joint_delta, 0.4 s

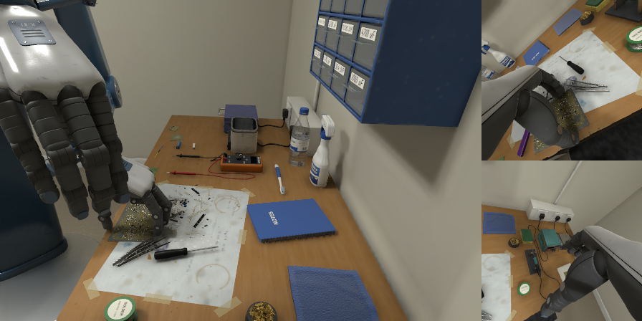R joints 47 12 -51 103 15 -99 53, 738 25 333, 0 0 -100, 100 0 0, 136, tips 21 -15 175, 30 148 177, 6 149 178, -18 150 173, -40 147 146. L joints -5 13 -30 111 -25 -93 74, 520 174 23, -4 -1 -100, -71 -71 3, 105, tips 21 -3 177, 34 -130 178, 9 -130 178, -14 -57 94, -30 -56 85. Torso joints 540. Camera 1131 -93 538, -61 65 -46, 71 70 4

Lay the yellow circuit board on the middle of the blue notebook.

L493495494506491495503501t500500499m500500500r500500500l501500500
